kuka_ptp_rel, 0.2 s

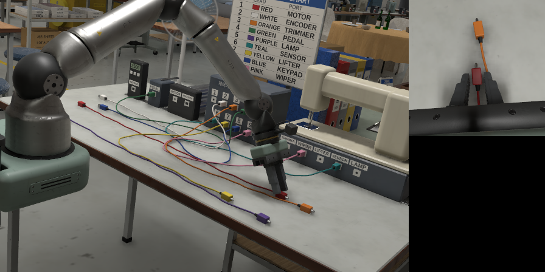R joints 2 56 -39 96 9 23 60, 518 -381 825, -1 -50 -87, -100 2 0, 22. Torso joints 514. Base. Camera -615 -978 1364, 75 58 -32, 64 -76 14

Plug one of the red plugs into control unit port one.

PTP_REL {A1 0.11, A2 0.36, A3 0.15, A4 -0.03, A5 0.12, A6 -0.33, A7 0.06}
GRIP(21.7)
